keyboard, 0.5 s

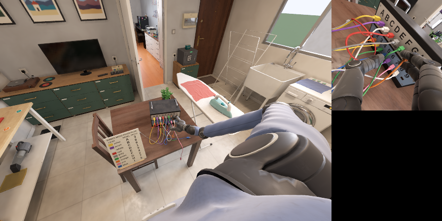R 44 865 740, -63 41 65, 47 -47 75, 40, tips 0 -18 177, 15 45 177, -15 44 177. Base. Camera 1738, 0 69 73, 100 0 0

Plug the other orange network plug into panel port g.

> d14 r8 s18 z15
